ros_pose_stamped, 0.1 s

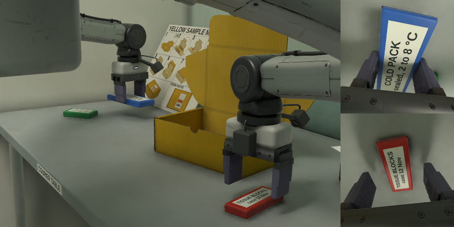R 418 -82 42, 0 0 -100, 21 -98 0, 81. L 570 589 58, 0 0 -100, -99 -14 0, 57. Base. Camera -137 -636 336, 55 80 -23, 82 -57 0
right_pose: {position: {x: 0.4178, y: -0.0818, z: 0.0415}, orientation: {x: -0.995, y: -0.104, z: 0.001, w: 0.001}}
right_gripper: {position: 0.0809}
left_pose: {position: {x: 0.5697, y: 0.5890, z: 0.0578}, orientation: {x: -0.756, y: 0.655, z: -0.001, w: 0.001}}
left_gripper: {position: 0.0573}
base: {forward: 0.0000, left: 0.0000, turn_left: 0.000}

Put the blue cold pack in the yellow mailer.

right_pose: {position: {x: 0.4172, y: -0.0819, z: 0.0412}, orientation: {x: -0.995, y: -0.104, z: 0.001, w: 0.000}}
left_pose: {position: {x: 0.5492, y: 0.5483, z: 0.0802}, orientation: {x: -0.758, y: 0.652, z: -0.002, w: -0.001}}
left_gripper: {position: 0.0477}
base: {forward: -0.0002, left: -0.0001, turn_left: 0.000}
